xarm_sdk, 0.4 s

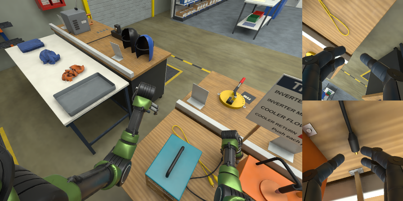R 531 -424 63, 19 -11 -98, 72 69 6, 29, tips 0 -24 145, 12 22 146, -12 22 146. L 622 96 311, 23 -37 -90, 16 93 -34, 27, tips 0 23 146, 12 -21 146, -12 -22 147. Base. Camera 113 12 978, 66 11 -74, 17 -99 0
right.set_servo_cartesian([531.1, -423.5, 62.7, 176.3, 12.1, 132.7])
right.set_gripper_position(194)
right.move_thumb(0.0, -23.5, 145.2)
right.move_index(11.5, 22.4, 146.3)
right.move_middle(-11.5, 22.4, 146.4)
left.set_servo_cartesian([621.5, 95.8, 311.4, -159.3, 16.0, 175.9])
left.set_gripper_position(180)
left.move_thumb(0.0, 22.6, 145.8)
left.move_index(11.5, -20.9, 146.2)
left.move_middle(-11.5, -21.6, 146.7)
base.move(0.0, 0.0, 0.0)

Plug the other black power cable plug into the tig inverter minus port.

right.set_servo_cartesian([533.7, -416.0, 31.5, 175.9, 12.2, 141.3])
right.move_thumb(0.0, -23.7, 145.1)
right.move_index(11.5, 22.0, 146.3)
right.move_middle(-11.5, 23.0, 146.3)
left.set_servo_cartesian([621.4, 96.0, 311.5, -159.3, 16.0, 175.9])
left.set_gripper_position(177)
left.move_thumb(0.0, 22.5, 145.8)
left.move_index(11.5, -21.0, 146.1)
left.move_middle(-11.5, -21.2, 146.0)
base.move(0.1, -0.1, 0.0)
